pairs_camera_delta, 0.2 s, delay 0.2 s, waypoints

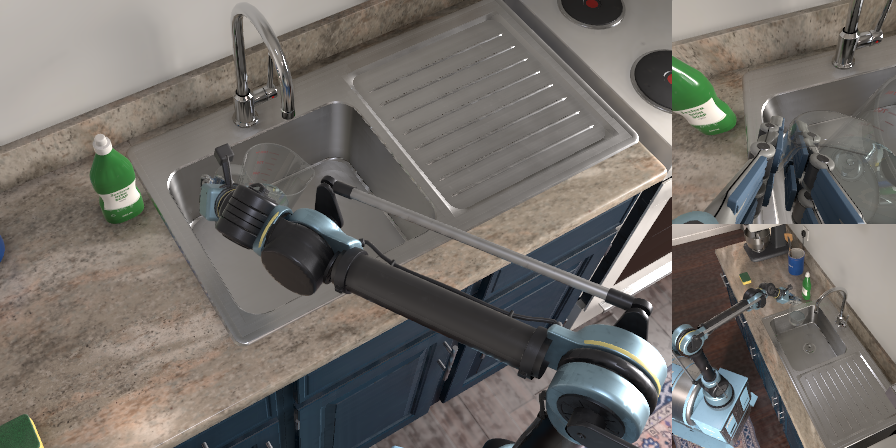R -216 -59 1428, -35 -20 91, 93 4 37, 9. Camera 2229, 3 -55 -84

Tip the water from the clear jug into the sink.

position x=+16 y=-5 z=-26 rotation rx=-2.3 ry=-16.6 rz=-4.6 grip=-9
